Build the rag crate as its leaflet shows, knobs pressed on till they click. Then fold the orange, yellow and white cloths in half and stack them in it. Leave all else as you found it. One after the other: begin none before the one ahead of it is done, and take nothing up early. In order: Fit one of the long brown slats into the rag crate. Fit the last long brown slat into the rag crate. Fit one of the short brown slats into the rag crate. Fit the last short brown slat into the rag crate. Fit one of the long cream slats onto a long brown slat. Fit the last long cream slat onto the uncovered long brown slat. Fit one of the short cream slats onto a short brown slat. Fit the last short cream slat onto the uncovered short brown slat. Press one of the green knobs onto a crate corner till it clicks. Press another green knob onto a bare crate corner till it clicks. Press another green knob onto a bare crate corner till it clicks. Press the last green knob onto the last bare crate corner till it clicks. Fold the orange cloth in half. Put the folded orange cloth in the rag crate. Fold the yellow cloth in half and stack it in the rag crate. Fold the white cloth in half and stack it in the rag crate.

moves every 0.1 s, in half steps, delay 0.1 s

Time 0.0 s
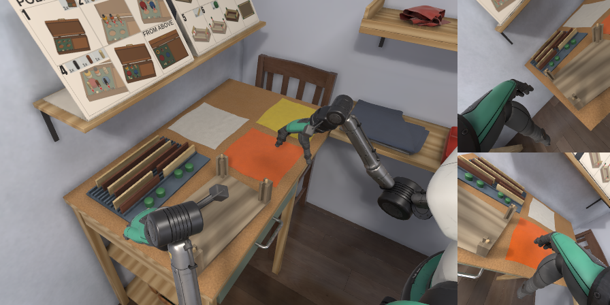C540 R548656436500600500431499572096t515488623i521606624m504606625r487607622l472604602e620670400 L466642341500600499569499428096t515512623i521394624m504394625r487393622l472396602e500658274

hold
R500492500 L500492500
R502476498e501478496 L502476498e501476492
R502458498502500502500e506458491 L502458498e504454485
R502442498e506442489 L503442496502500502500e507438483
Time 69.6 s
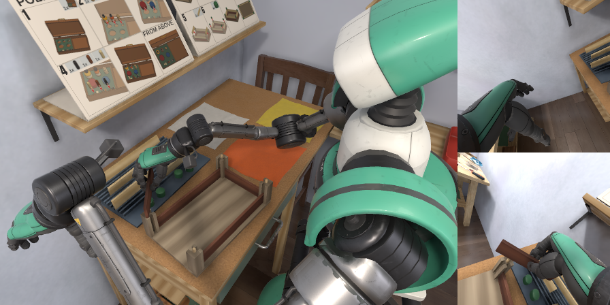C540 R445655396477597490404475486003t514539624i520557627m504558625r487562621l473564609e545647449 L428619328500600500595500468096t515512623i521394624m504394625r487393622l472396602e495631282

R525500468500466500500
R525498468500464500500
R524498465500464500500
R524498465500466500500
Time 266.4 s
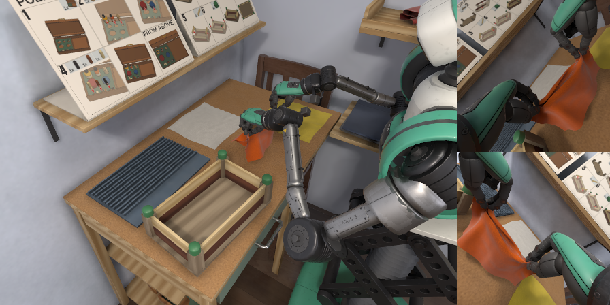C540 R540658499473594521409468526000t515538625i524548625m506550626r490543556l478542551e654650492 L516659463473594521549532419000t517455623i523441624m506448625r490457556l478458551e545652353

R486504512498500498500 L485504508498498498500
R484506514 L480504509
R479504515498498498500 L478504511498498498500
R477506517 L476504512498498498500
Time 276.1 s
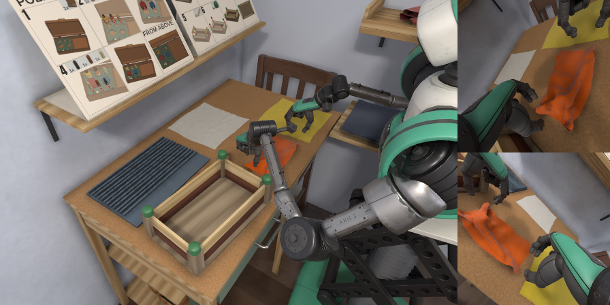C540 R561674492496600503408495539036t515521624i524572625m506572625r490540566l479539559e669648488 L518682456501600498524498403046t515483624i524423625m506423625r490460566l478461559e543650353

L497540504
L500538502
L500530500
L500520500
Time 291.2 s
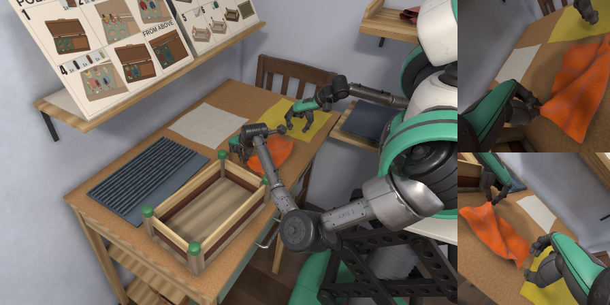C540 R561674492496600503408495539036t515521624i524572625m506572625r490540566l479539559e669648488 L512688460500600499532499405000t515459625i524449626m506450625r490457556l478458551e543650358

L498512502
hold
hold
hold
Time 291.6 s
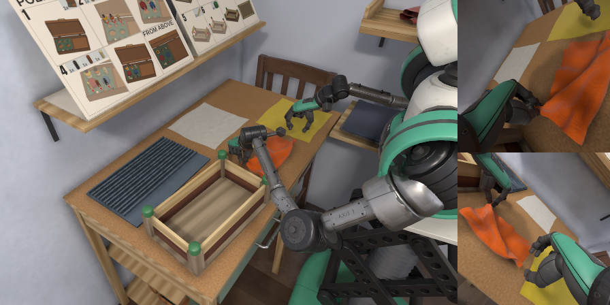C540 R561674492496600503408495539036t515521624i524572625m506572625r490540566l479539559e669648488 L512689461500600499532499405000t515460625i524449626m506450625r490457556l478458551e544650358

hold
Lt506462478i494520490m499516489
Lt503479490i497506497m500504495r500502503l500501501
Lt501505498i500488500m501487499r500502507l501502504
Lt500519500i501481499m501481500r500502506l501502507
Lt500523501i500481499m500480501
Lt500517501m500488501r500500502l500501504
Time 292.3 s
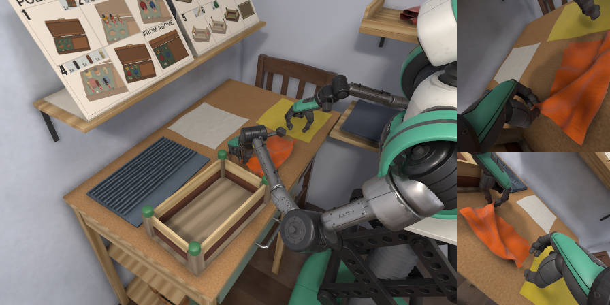C540 R561674492496600503408495539036t515521624i524572625m506572625r490540566l479539559e669648488 L512689461500600499532499405018t515468624i524435625m507435624r490459562l479460556e544650358

Lt500506500i499496500r500500502l500500502
Lm500500501r500500502
Lt500499500i500501500m500501500r500500502
Lm500501500
Lr500501501
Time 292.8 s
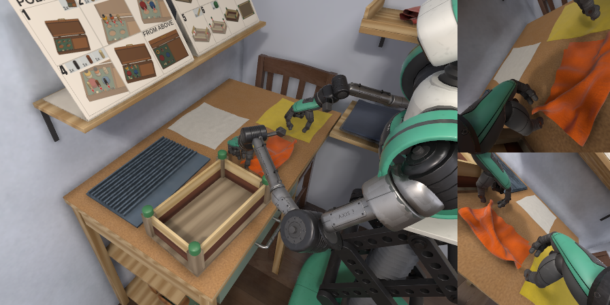C540 R561674492496600503408495539036t515521624i524572625m506572625r490540566l479539559e669648488 L512689460500600499532499405035t515478624i524428625m506428625r490460566l479461559e544650358

Lr500501501
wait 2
L500498500
L500492500
L500484500
L500476498
L502470498
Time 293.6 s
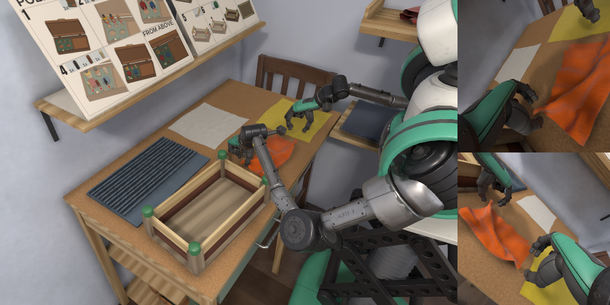C540 R561674492496600503408495539036t515521624i524572625m506572625r490540566l479539559e669648488 L512687461500600499532499405035t515478624i524428625m506428625r490460566l479461559e543650358

L505466497500498500500
L509466495500494500500
L516474488500488500500
L523482483500482500500
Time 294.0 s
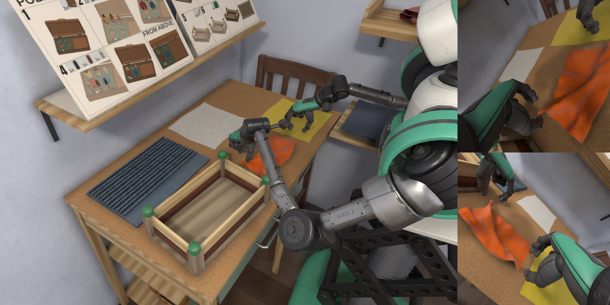C540 R561674492496600503408495539036t515521624i524572625m506572625r490540566l479539559e669648488 L514680459500600499536500407035t515478624i524428625m506428625r490460566l479461559e543650357

L530488478500478500500
L532492477500476500500
L534492477500476500500
L532492477500476498500
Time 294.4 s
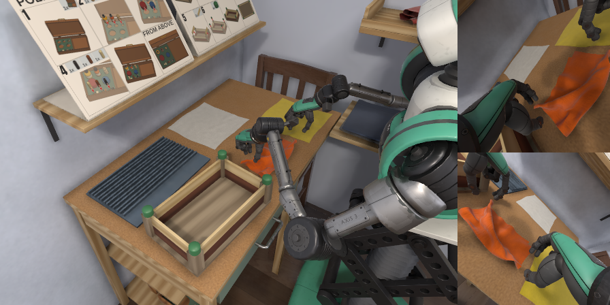C540 R561674492496600503408495539036t515521624i524572625m506572625r490540566l479539559e669648488 L520678455499600500551500414035t515478624i524428625m506428625r490460566l479461559e546653353

L532492479500476498500
L529494480498478500500
L529494482498482500500
L525494484498484500500
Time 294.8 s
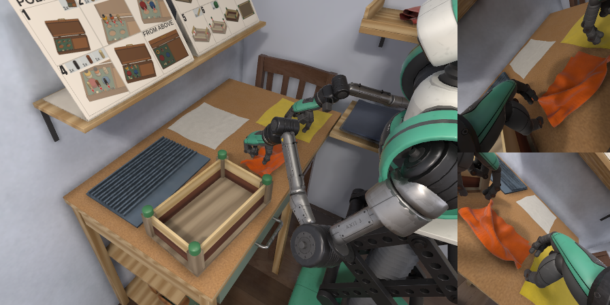C540 R561674492496600503408495539036t515521624i524572625m506572625r490540566l479539559e669648488 L526677451500600500563500423035t515478624i524428625m506428625r490460566l479461559e550656352

L518494487500486500500
L516496490500490500500e503502496
L511498492500492500500
L507498495
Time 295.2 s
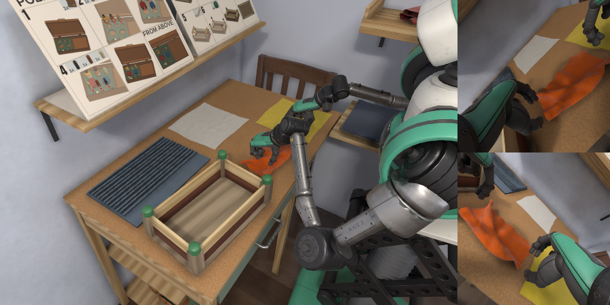C540 R561674492496600503408495539036t515521624i524572625m506572625r490540566l479539559e669648488 L529676448500600500570500428035t515478624i524428625m506428625r490460566l479461559e552657350

hold
hold
hold
R500502500502500500500 L500500498500500502500
R500504498504500503500 L502502498501500504500
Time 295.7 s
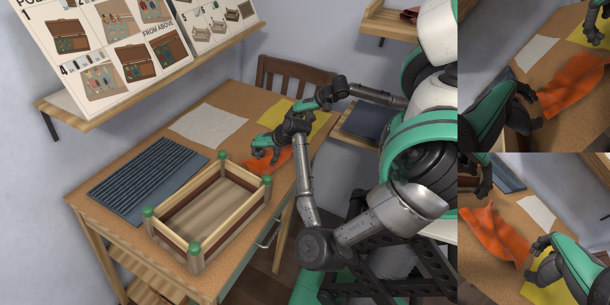C540 R561674492495600504408494539036t515521624i524572625m506572625r490540566l479539559e669648488 L530676448500600500570500429035t515478624i524428625m506428625r490460566l479461559e552657350

R501506496505500507500 L502506498505500507500
R499506494507500509500 L504508499507500509500
R499510494508500511500 L504512499508502511500
R499512492510500514500 L504512499510502514500
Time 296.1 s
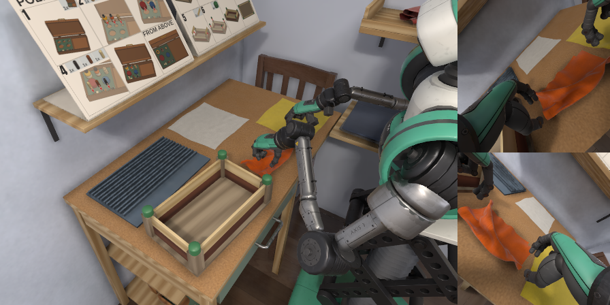C540 R561675491490599508409487539036t515521624i524572625m506572625r490540566l479539559e672648485 L530677448494600504570507429035t515478624i524428625m506428625r490460566l479461559e553658347

R501516492510500516500 L506514499512502516500
R502516490511500518500 L509516497511502518500
R499518492513500518500 L506520499511502518500
R499522492513500518500 L504524499511502518500
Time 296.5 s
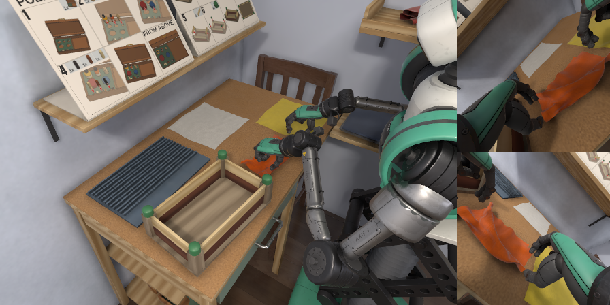C540 R561679490478596516411474537036t515521624i524572625m506572625r490540566l479539559e678649478 L531681448482598512567521429035t515478624i524428625m506428625r490460566l479461559e556659341

R497530495508500511500 L502530500508502513500
R496534497505500507500 L500534502505502507500
R495534503 L498534502
R495534503 L496532501
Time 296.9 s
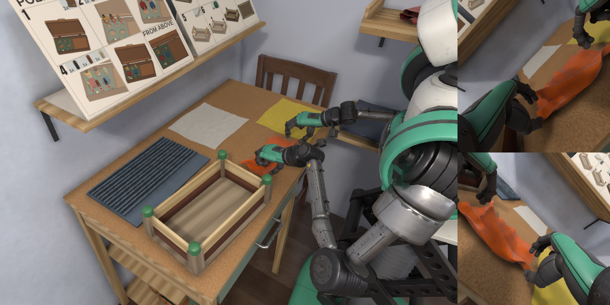C540 R560685490472594520413467536036t515521624i524572625m506572625r490540566l479539559e680650472 L531687448476596516565528429035t515478624i524428625m506428625r490460566l479461559e559660338

R495526503 L498526502
R498518502 L498520502
hold
hold
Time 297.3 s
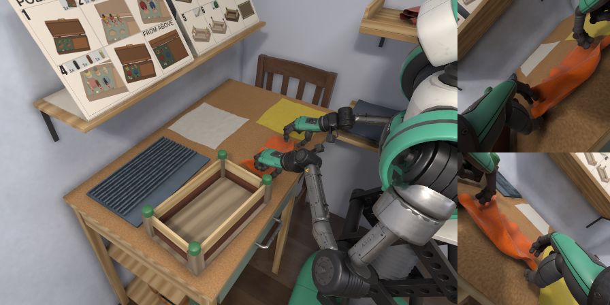C540 R559689490472594520413467536036t515521624i524572625m506572625r490540566l479539559e679651471 L530691449476596516565528429035t515478624i524428625m506428625r490460566l479461559e560660338

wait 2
R498500500t500504500i500496500m500496500 Lt500496500i500504500m500505500
R498502500 L498504500
Rt500504500i500496500m500496500 Li500504500m500505500
Rt500503500i500496500m500496500 Lt500497500i500504500m500505500
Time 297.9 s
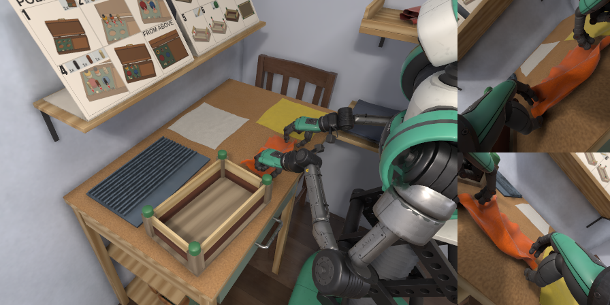C540 R559689490472594520413467536029t515525624i524569625m506569625r490540566l479539559e679651471 L530691449476596516565528429029t515476624i524431625m506432625r490460566l479461559e560660338

Rt500503500i500496500m500496500 Lt500497500i500504500m500505500
Ri500496500m500496500 Lt500497500i500504500m500505500
Rt500503500i500496500m500496500 Lt500496500i500504500m500505500
Rt500503500i500496500m500496500 Li500504500m500505500
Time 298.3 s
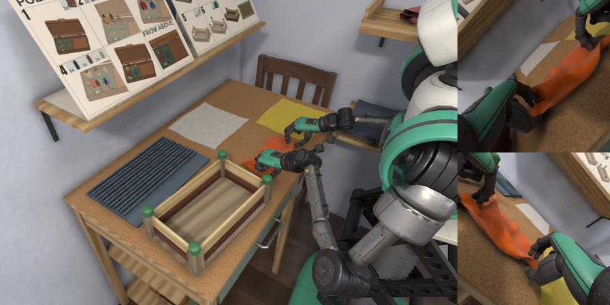C540 R559689490472594520413467536022t515528624i524564625m506564625r490540566l479539559e679651471 L530691449476596516565528429021t515473624i524436625m506438625r490460566l479461559e560660338

Rt500503500i500496500m500496500 Lt500496500i500504500m500505500
Rt500503500i500496500m500496500 Lt500496500i500504500m500505500
Rt500503500i500496500m500496500 Lt500496500i500505500m500505500
Rt499504500i500496500m500496500 Lt500496500i500505500m500505500
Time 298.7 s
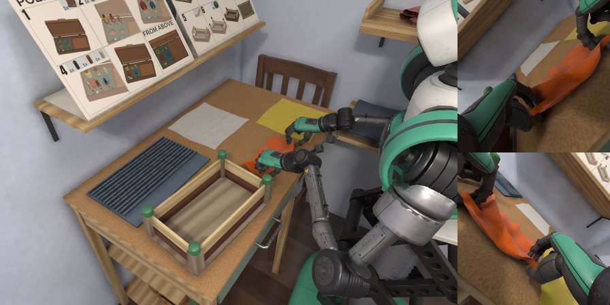C540 R559689490472594520413467536013t516531624i524559625m506559625r490540566l479539559e679651471 L530691449476596516565528429012t515469624i524441625m506444625r490460566l479461559e560660338

Ri500496500m500496500 Lt500496500i500505500m500505500
Rt500504500i500496500m500495500 Lt500496500i500505500m500505500
Rt500504500i500495500m500495500 Lt500495500i500505500m500506500
Rt500504500i500495500m500495500 Lt500495500i500505500
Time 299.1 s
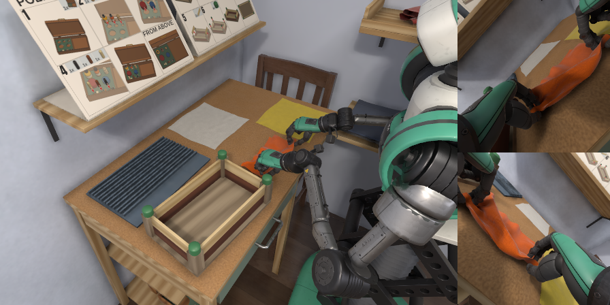C540 R559689490472594520413467536004t515535624i524554625m506554625r490540566l479539559e679651471 L530691449476596516565528429002t515465624i524447626m507449626r490460566l479461559e560660338

Rt500504500i500495500m500495500 Lt500494500i500506499
Rt500504500i500495499m500495500 Lt500497499i500503499m499504498
Rt500506500i499495499 Lt500492498i499504499m499506497r500500499l500500499
Rt500507500 Lt500491498i499503499r500500497l500500498
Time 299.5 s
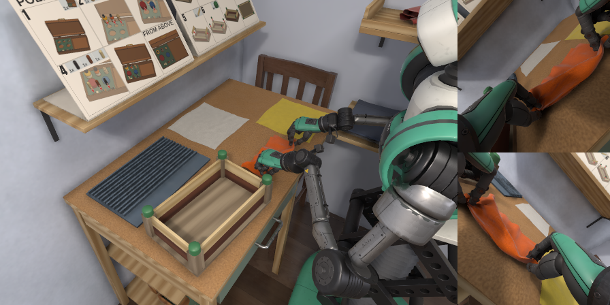C540 R559689490472594520413467536000t515536625i525550626m506550626r490540566l479539559e679651471 L530691449476596516565528429000t515466625i524451625m507450627r490460566l479461559e560660338

Rt501507498m500496498 Ll500500497
Rt501509497i499496498m500494497r500500498l501501498 Li499503499r500500497
Rr500500497 Lr500499498l501499498
R500500502m499495498l501500497 Lr500499498
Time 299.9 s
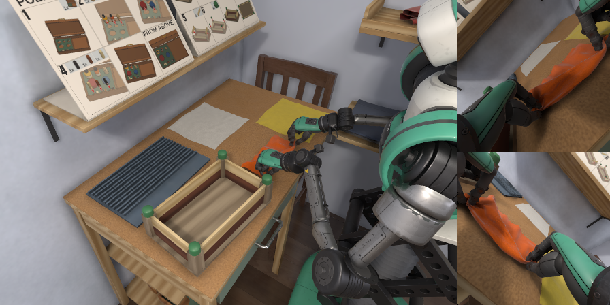C540 R559689490472594520413467536000t515536626i524548625m507549626r490540565l479539558e679651471 L530691449476596516565528429000t515465626i524451625m507451627r490460562l478460556e560660338

R498500502i499497499r500500497l500500498
R498502502r500501498 L500502500
Rr500501498l500501499
hold
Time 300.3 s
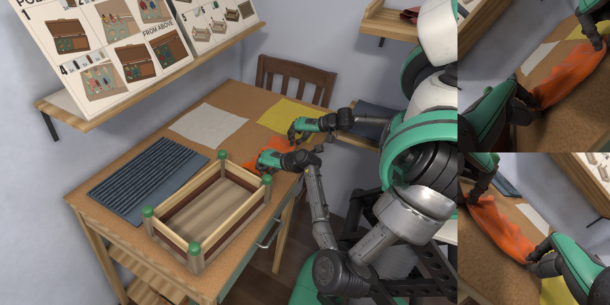C540 R558690490472594520413467536000t515536626i524548625m506548626r490541562l479540556e679652471 L530691449476596516565528429000t515465626i524451625m507451627r490459561l479460555e560660338

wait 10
R500494502 L498498500
R498490502498500498500 L498492502
R495484503496500497500 L498484502498500498500
R495478503497502495500e490496523 L498476502499498496500
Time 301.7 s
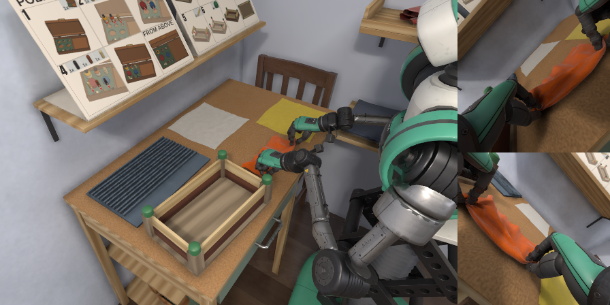C540 R558688491473594519412468536000t515536626i524548625m506548626r490541561l479540555e678651473 L530691449477596516565528429000t515465626i524451625m507450627r490459561l479460555e559660338

R495470503497502495500 L496470501499498496500
R495466503495502493500 L493466503497498495500
R493460507495502493500 L491460505497498495500e479492519
R490458511493502491500 L491454507495498493500
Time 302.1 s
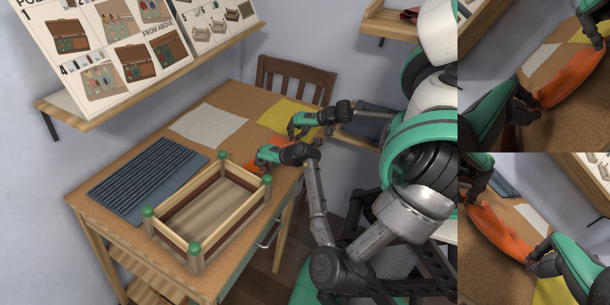C540 R558682491477596517412472538000t515536626i524548625m506548626r490541561l479540555e675651478 L529685449480597514567524429000t515465626i524451625m507450627r490459561l479460555e557659341

R484452512493502491500 L487450508495498491500
R482446513492502489500 L482446509494498489500
R479444515490500486500 L480444509492500489500
R479444515490500486500 L480442509492500489500
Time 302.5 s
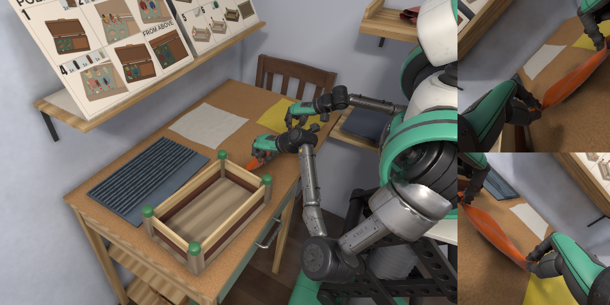C540 R555673493484598512411480541000t515536626i524548625m506548626r490541561l479540555e666651486 L526674451486598510569517430000t515465626i524451625m507450627r490459561l479460555e552657348

R480444513490502488500 L480442509493498491500
R484442510492502489500 L483440507493498491500
R487440506494500489500 L487440504493500491500
R489442504495500491500 L492442501493500491500
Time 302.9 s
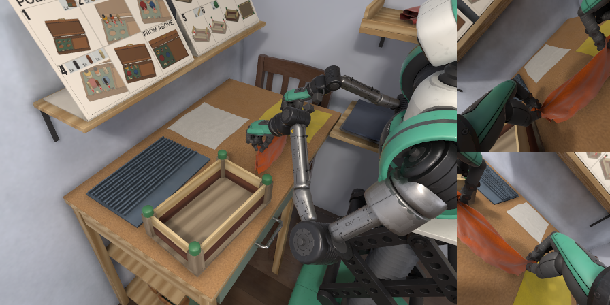C540 R551661496492600506410491542000t515536626i524548625m506548626r490541561l479540555e653650492 L523663452492600505570509429000t515465626i524451625m507450627r490459561l479460555e547653356

R491446503495500493500 L494446499495500493500e475476528
R496450501495500493500 L496450499497500495500e469470519
R496456499497500495500 L496456497497500495500e464466510
R496462497497500495500 L496462497497500495500e470470509
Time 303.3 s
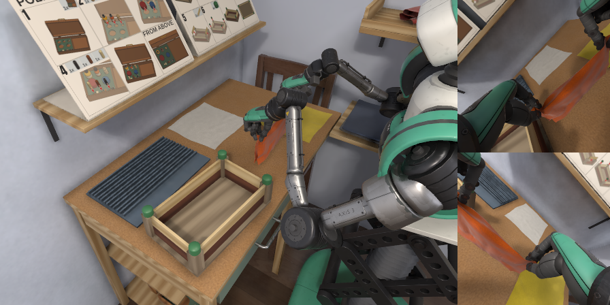C540 R550651496498600502409497542000t515536626i524548625m506548626r490541561l479540555e644648496 L522652452497600502570503429000t515465626i524451625m507450627r490459561l479460555e541648361

R496470497 L498468498497500495500e478476511
R498474500496500497500 L498474500e481480507
R498480500498500498500 L500480500498500498500e481480503
R498486500498500498500 L498486498e484482499
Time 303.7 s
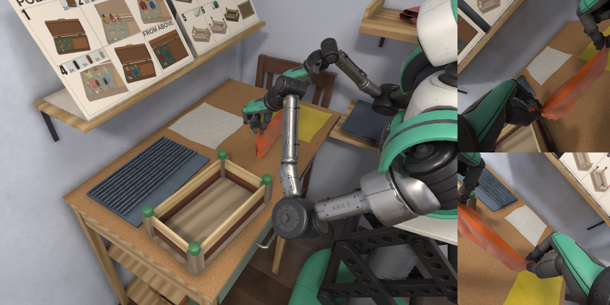C540 R550645496500600500409500543000t515536626i524548625m506548626r490541561l479540555e639647498 L521646451499600500570500429000t515465626i524451625m507450627r490459561l479460555e537643362

R500492500 Le490490498
hold
hold
hold
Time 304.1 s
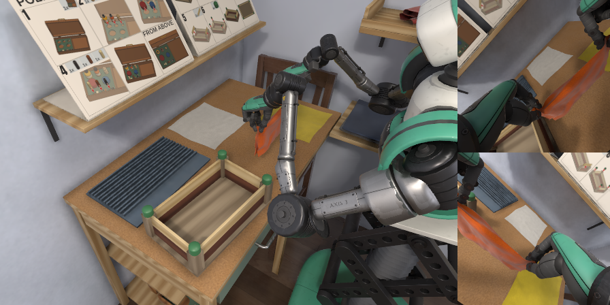C540 R550643495501600500409501542000t515536626i524548625m506548626r490541561l479540555e638647498 L521645451500600499570500429000t515465626i524451625m507450627r490459561l479460555e536642362

L500498500
hold
hold
hold
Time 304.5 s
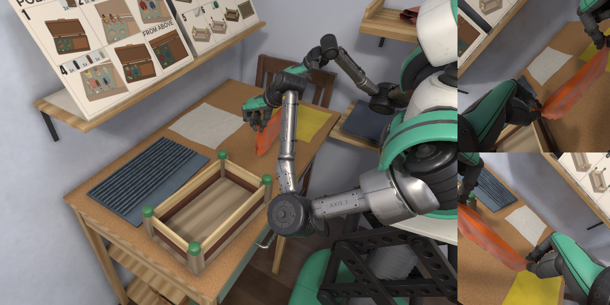C540 R550643496500600500409500542000t515536626i524548625m506548626r490541561l479540555e638647498 L521645451500600499570500429000t515465626i524451625m507450627r490459561l479460555e536642362

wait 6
R499496496 L498496498
R495494493 L495494495
R494490489500502500500 L491490491500502500500
R492488487500504500500 L488486488500504500500
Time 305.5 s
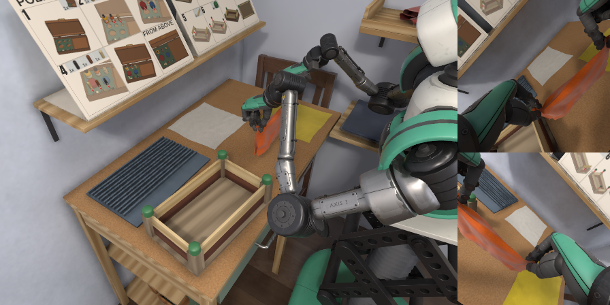C540 R549642494501600500410500543000t515536626i524548625m506548626r490541561l479540555e636647498 L520644450500600499570500429000t515465626i524451625m507450627r490459561l479460555e535642362

R489482480500504500500 L482482485500504500500
R486480475500504500500 L481480481500504500500
R484476473500504500500 L477478478500504500500
R480474471500506500500e462480510 L474476474500506500500
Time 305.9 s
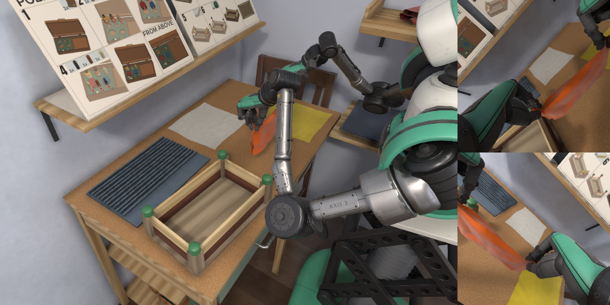C540 R546639490500600500411500546000t515536626i524548625m506548626r490541561l479540555e629646498 L517640447500600499568500427000t515465626i524451625m507450627r490459561l479460555e534640359

R477474464500506500500e459470518 L468474471500506500500
R474476461500506500500e456464519 L467476466500508500500
R466482456e453462517 L462480461
R459484453500502500500e451458514 L456484457
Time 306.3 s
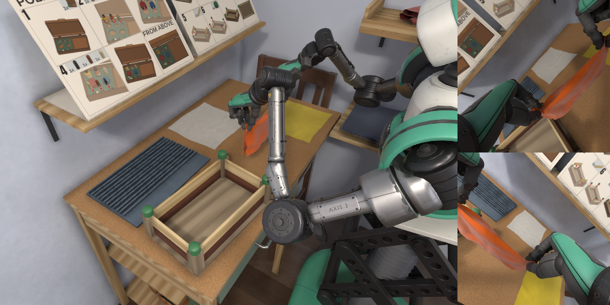C540 R541634482501600500413500549000t515536626i524548625m506548626r490541561l479540555e620639502 L510635440500600499565500424000t515465626i524451625m507450627r490459561l479460555e531638354

R455490450e451458512 L451490452
R452496448e450458508 L450496447
R450500447e448464498 L450500445
R450500447e444478483 L450500447
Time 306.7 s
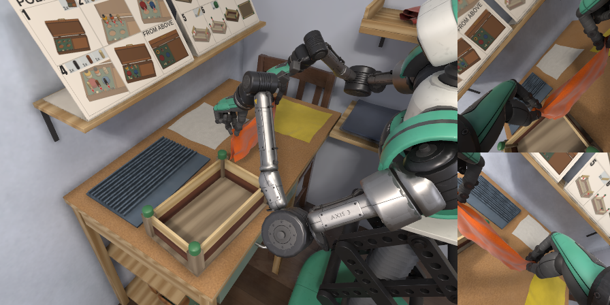C540 R531633472501600501413500549000t515536626i524548625m506548626r490541561l479540555e610630503 L500634430500600499565500424000t515465626i524451625m507450627r490459561l479460555e530637346

R450500447 L450500447
R450500447 L448500447
R450498447 L448498447
R450498447 L450498447
